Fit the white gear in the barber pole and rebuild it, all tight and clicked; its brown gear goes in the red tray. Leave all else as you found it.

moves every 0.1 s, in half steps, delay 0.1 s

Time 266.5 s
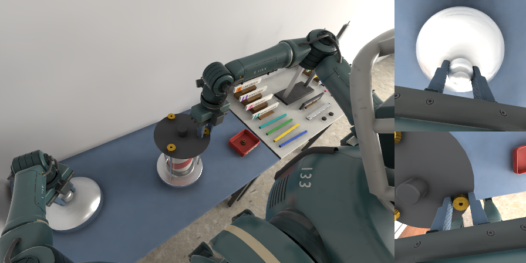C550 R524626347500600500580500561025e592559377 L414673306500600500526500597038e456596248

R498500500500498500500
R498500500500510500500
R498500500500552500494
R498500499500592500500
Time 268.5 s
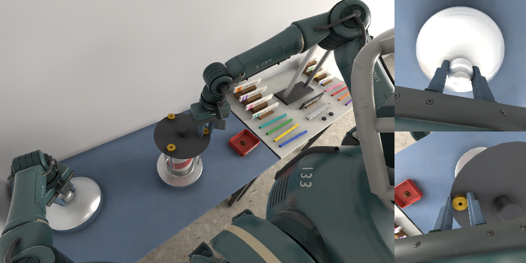C550 R524626348500600501404500472024e589537364 L414673306500600500526500597038e456596248

R496500499498570500500
R496500499498570500500
R495500497500570502500
R495500497500570502500
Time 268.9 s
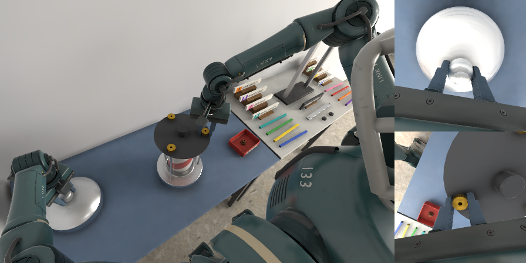C550 R524626348500600500403500523025e588534360 L414673306500600500526500597038e456596248

R496500499499570502500
R496500501498564500500
R498500500500538500500
hold
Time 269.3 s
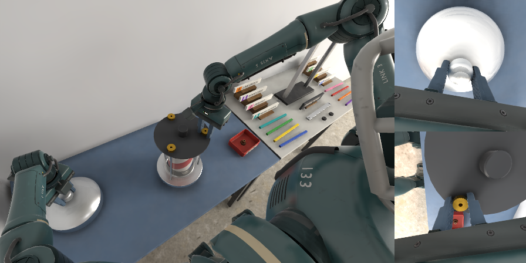C550 R524626347500600500421500561025e587531356 L414673306500600500526500597038e456595248

hold
R498500500500502500516
hold
hold
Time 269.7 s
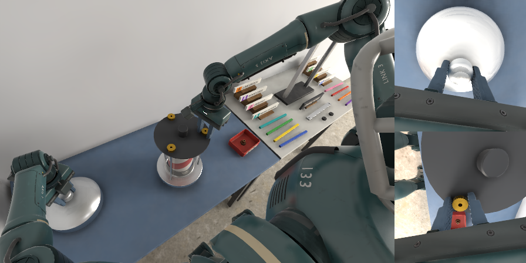C550 R524626347500600500422500562037e587530356 L414673306500600500526500597038e456595248

hold
R500494500500498500500
R500474500500494500500
R498454499500484500500
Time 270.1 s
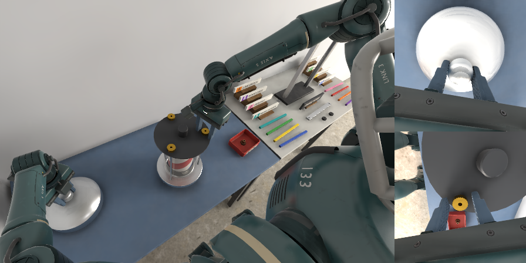C550 R524623347500600500421500561040e588530356 L414673306500600500526500597038e456595248

R493444496500452500500
R485448489500422500500
R473462482500412500500
R463476476500410500500e476520502
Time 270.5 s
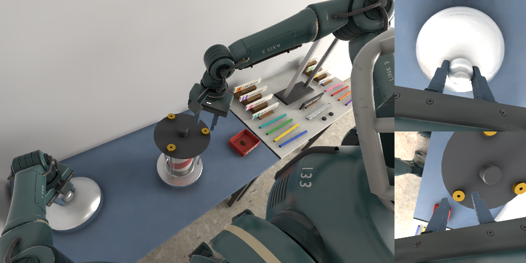C550 R520612345499600500401499515040e589530358 L414673306500600500526500597038e456595248

R456492469501410498500
R447502465502410500500
R441512460500408500500
R441518458500410500500
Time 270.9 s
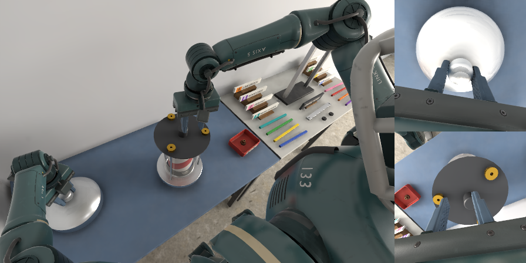C550 R509612337500600500415500448040e579538356 L414673306500600500526500597038e456595248

R443522460500412500500
R449524465500418500500
R463524476500434500500
R480520486500454500500
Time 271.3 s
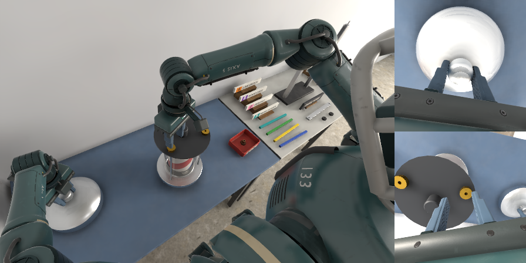C550 R498617330501600500459500409040e569548352 L414673306500600500526500597038e456595248

R491510496500478502500
R498504499
R500500500500500500500
hold
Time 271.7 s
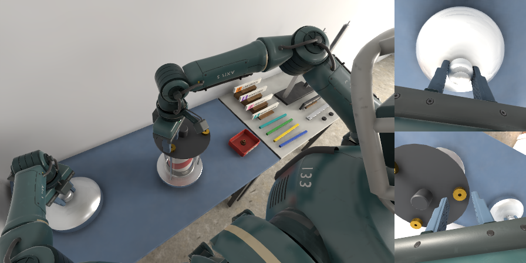C550 R497618329500600500468500405040e568549352 L414673306500600500526500597038e456595248

hold
R502518500
R504534499
R502532501
R500520502500500500480
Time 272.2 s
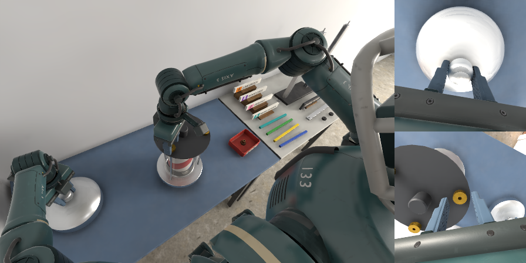C550 R498623329500600500468500405040e567551352 L414673306500600500526500597038e456595248

R500510500
hold
hold
R500502500500504500500
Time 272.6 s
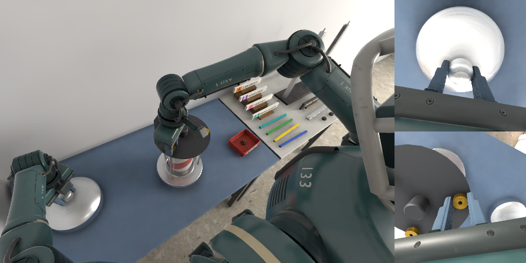C550 R498625329500600500468500405025e567552353 L414673306500600500526500597038e456595248

R500502500500526500500
R500502500500550500493
R500500500500560500504
R500500500500562500500e499484488
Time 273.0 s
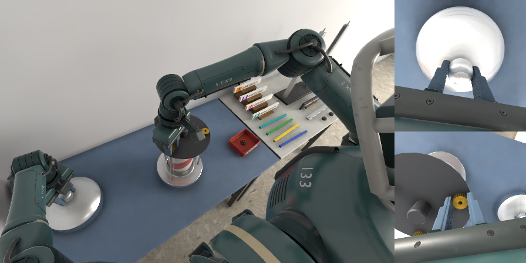C550 R498625329500600500450500413025e567551352 L414673306500600500526500597038e456595248

R500500500500562500500
R500500502500562500500
R499500502500562500500
R500500502500562500500
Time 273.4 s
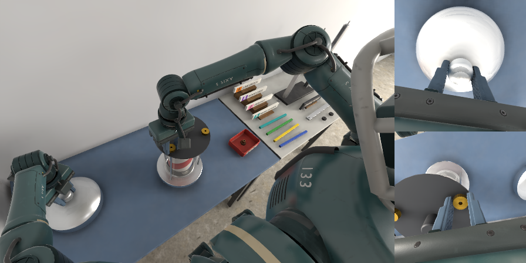C550 R498625329500600500413500450025e567548349 L414673306500600500526500597038e456595248

R500500502500562500500
R500500502500564500500e500500500
R500500502500564500500
R500500502500558500500
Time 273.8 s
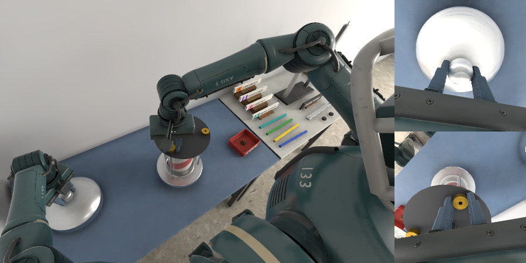C550 R498625329499600500400499494025e567546348 L414673306500600500526500597038e456595248

R502500501500536498500
R502500501500514498500
hold
hold
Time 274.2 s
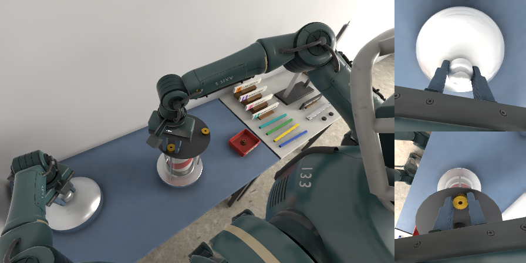C550 R498625329500600500401500516024e567546347 L414673306500600500526500597038e456595248

R500500500500500500500
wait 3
R500500500500500500516 L500478500500502500500
L500448500500504500500
L498414500500506500500
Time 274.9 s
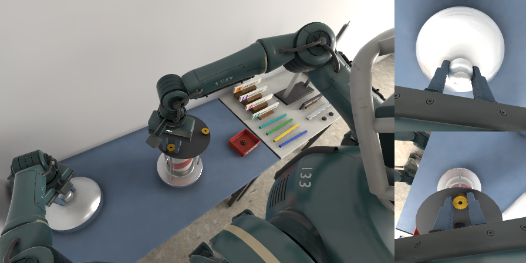C550 R498625329500600500401500516030e567546347 L414670306500600500527500596038e456593246

R500496500500498500500 L500392502500510500500
R502472501500492500500 L502386501500512500500
R507448503500480500540 L504388501500514500500
R522438507500448500540 L511388504500514500500
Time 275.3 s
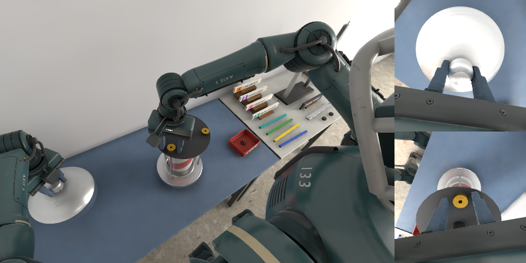C550 R498621329500600500401500512045e569543348 L414647306500600500534500594038e455585243

R538442512500416500540 L521390510500514500500
R552450519502404500540 L534396515500514500500
R563458522502402500540 L544402520500514500500
R571466524500400498534 L557410526500516498500
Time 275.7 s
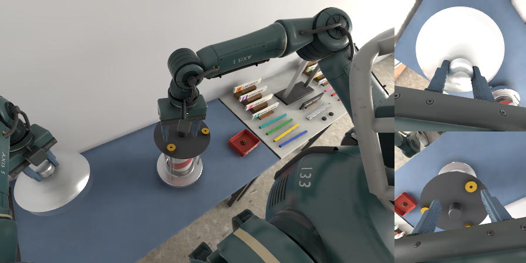C550 R507609332500600500412500452081e579539357 L420623308499600500544500590038e454578243

R576472527500400498500 L569418531500516498500
R581476530500402498500 L578430535500514500500
R585478529500402500500 L585440538500514500500e503474520
R587480531502400500500 L590450541500514500500e504468526
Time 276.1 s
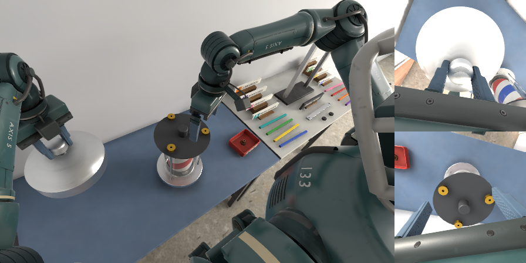C550 R524602338500600500470500405110e596540370 L436606315500600500555500584038e455573247

R589482530501402498500e581512540 L594460542500514500500e506458525
R589484530500402498500e583518538 L596464543500514500500e509456529
R589482530500400498500e586526535 L596464543502512500500e511456537
R590484532501400498500e585530529 L596466543502512500500e514458542
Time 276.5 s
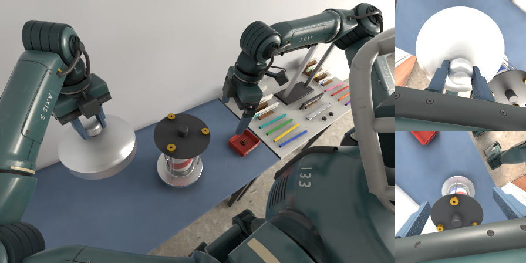C550 R544598345499600500543500410110e615544378 L457598324500600500563501578038e457563254

R590484532501402498500e586532523 L596468543500514500500e517462547
R587486531500402498500e586536517 L598468543500514498500e523454552
R587488531500402498500e585538511 L599470545500512498500e527456553
R585490529501402498500e581538505 L599474545500514500500e530466559
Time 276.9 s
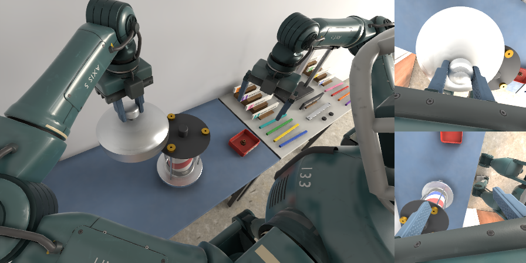C550 R564595352499600500593501464110e634552382 L478591334500600500570500571038e462554265

R576492527501406498500e574536499 L598484543500516500500e531478563
R556500520500424498500e555530497 L594502544502516500500e531488561
R536506512500446498500 L585520540502516500500e528496557
R518504506500472498500 L557536526500514500500
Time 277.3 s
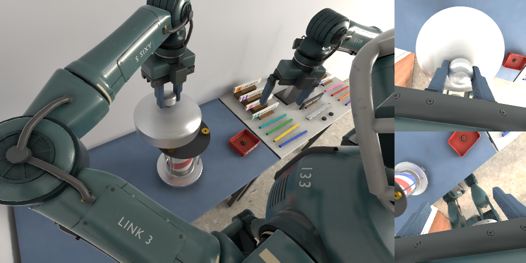C550 R578594357499600500596501526110e647559382 L500589343500600500578500562038e468551278

R504502501500492498500 L527542512500510500500
L507528503
L500508500
R502498500500500500500
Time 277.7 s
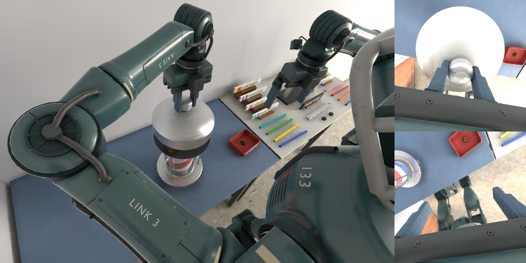C550 R579594357500600500594500534110e648559382 L505596346500600500582500557038e469553281

hold
R500500500
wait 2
R498500500 L500496500
hold
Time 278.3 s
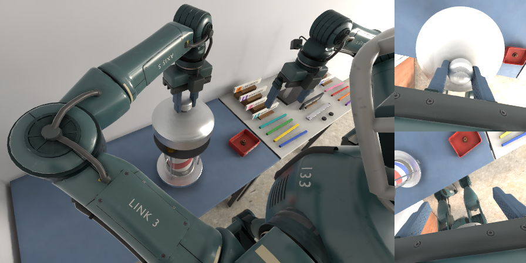C550 R580594357500600500594500534110e648559382 L505596346500600500582500557038e469553281

hold
hold
L502520500
L502540500
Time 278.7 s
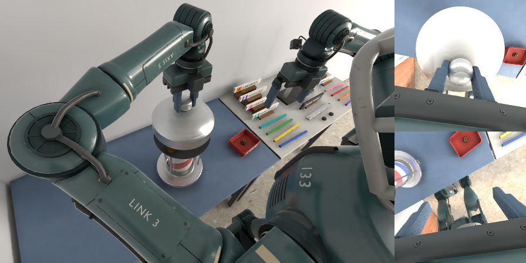C550 R580594357500600500594500534110e648559382 L506598346500600500582500557038e469554281

L500540500
L500528500
L500522500
L500520500
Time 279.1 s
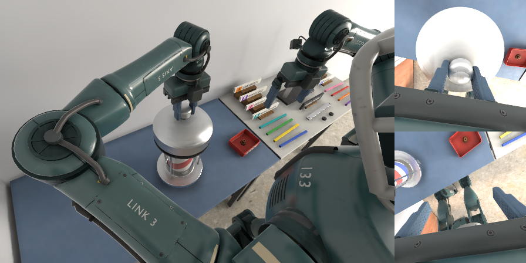C550 R579594357500600500594500534110e648559382 L506605346500600500582500557038e467557281

L500520500
L500522500
R500502500 L500532502
L500540502
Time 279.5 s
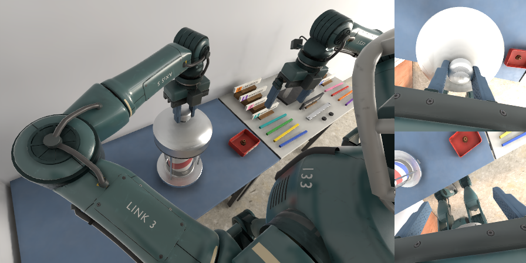C550 R580594357500600500594500534110e648559382 L506607345499600501582500557038e467558281

L500540502
L500538502
L500524502
L500512502
